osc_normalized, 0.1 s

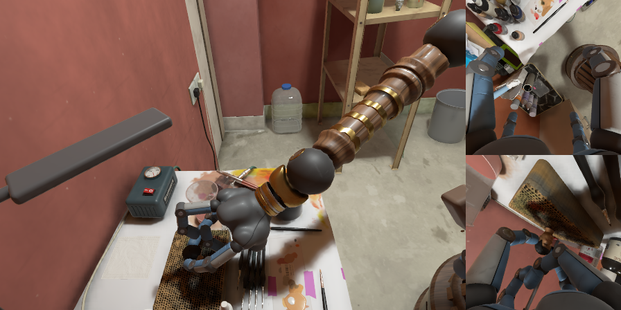R 973 -3 862, 84 17 -52, -7 98 21, 28, tips 0 -26 174, -26 0 113, 1 22 180, -34 0 132. L 624 273 1052, 0 0 -100, 0 -100 0, 195, tips 0 110 179, 110 0 179, 0 -110 179, -110 0 179. Camera 836 316 1355, 7 -78 -62, -99 1 -12

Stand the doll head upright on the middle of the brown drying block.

[0.001, 0.002, -0.019, 0.000, 0.000, 0.000, 0.86, 0.000, 0.000, 0.000, 0.000, 0.000, 0.000, 0.000, 0.000, 0.000, 0.000, 0.000, 0.000, 0.000, 0.000, 0.000, 0.000, 0.000, 0.000, -1.00, 0.000, 0.000, 0.000, 0.000, 0.000, 0.000, 0.000, 0.000, 0.000, 0.000, 0.000, 0.000]
